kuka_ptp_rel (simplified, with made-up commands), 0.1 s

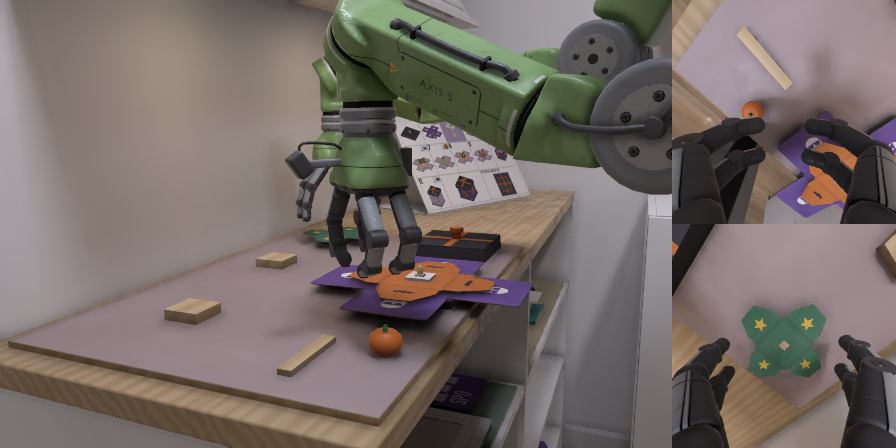R joints 13 28 38 39 132 132 73, 618 -326 931, 0 0 -100, 70 71 0, 122, tips 18 -69 147, 18 70 147, -18 69 147, -18 -69 147. L joints -16 -49 87 77 117 151 -90, 368 115 945, 0 0 -100, 73 -69 0, 38, tips 19 27 130, 18 -27 131, -18 -27 131, -18 27 130. Torso joints 741. Base. Camera 106 732 1124, 43 -88 -18, -90 -44 -2

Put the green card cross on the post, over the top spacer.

R: PTP_REL {A1 0.11, A2 0.33, A3 -1.68, A4 0.26, A5 1.13, A6 -1.70, A7 1.48}
L: GRIP(37.6)
